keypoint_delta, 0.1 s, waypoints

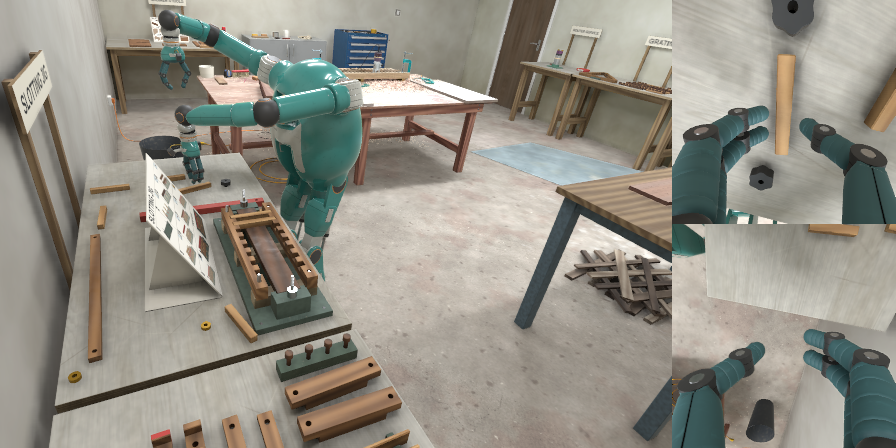R -618 398 1704, 1 100 -1, -78 0 -63, 38, tips 0 -28 145, 12 27 147, -12 27 147. L -488 668 1411, 3 100 -2, -68 3 73, 30, tips 0 24 145, 12 -23 146, -12 -23 146. Base. Camera 721, 4 51 86, 100 -8 0

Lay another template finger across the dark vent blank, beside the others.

R500500500500500500500500500t500500500i500500500m500500500 L501517499497500504503500497t500499500i500500500m500500500 B500500500
